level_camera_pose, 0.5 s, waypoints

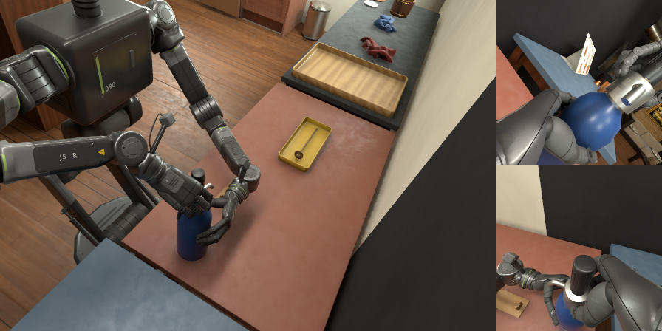R -28 659 504, 24 89 39, 84 1 -55, 44, tips 8 20 123, 22 78 126, 4 79 126, -13 72 122, -28 74 109. L -23 779 505, -93 9 -36, -36 0 93, 84, tips 15 1 124, 21 -98 125, 5 -98 126, -13 -99 122, -28 -95 107. Base. Camera 918, 11 72 68, 99 -15 0
R493665376524589539584501445044t500500500i500500500m500500500r500500500l500500500 L494695376407509464464500593084t500500500i500500500m500500500r500500500l500500500 B500500500

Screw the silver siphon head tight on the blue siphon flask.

R494665376531588535576499435029t519540485i498475494m500484495r500496499 L494695376408509463463500593069t501453493i499521501m500514500r501507500l499500500
